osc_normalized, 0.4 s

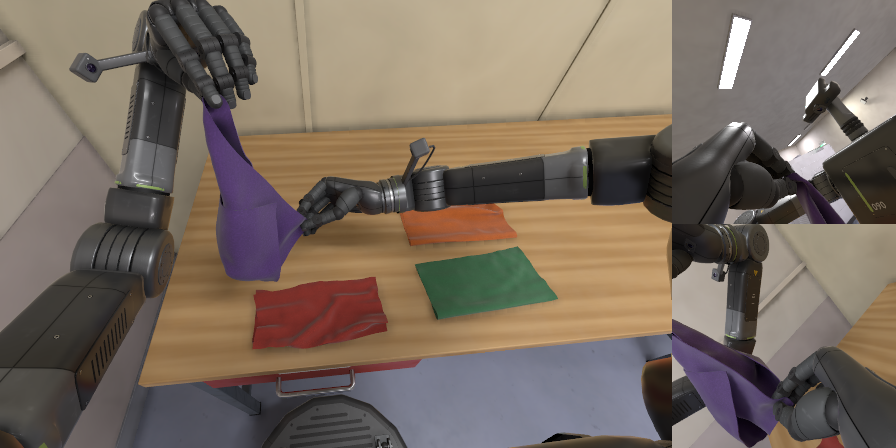R 386 10 1031, -63 76 -17, 77 64 1, 0, tips 15 44 122, 21 55 126, 4 53 124, -13 49 122, -27 51 109. L 369 80 1250, -78 -49 -39, 32 23 -92, 0, tips 15 -42 125, 20 -54 127, 5 -44 123, -12 -47 122, -28 -49 109. Base. Head -6 49. Camera 87 -9 1389, 63 -7 -77, -10 -99 0

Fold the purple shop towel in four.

[0.074, -0.086, 0.029, -0.002, -0.020, -0.254, 1.00, 0.000, 0.000, 0.000, 0.000, 0.000, 0.000, 0.000, 0.000, 0.000, 0.000, 0.000, 0.000, 0.000, 0.000, 0.000, 0.078, 0.049, -0.032, 0.059, -0.039, 0.141, 1.00, 0.000, 0.000, 0.000, 0.000, 0.000, 0.000, 0.000, 0.000, 0.000, 0.000, 0.000, 0.000, 0.000, 0.000, 0.000, 0.000, 0.000, 0.000, 0.000, 0.000]
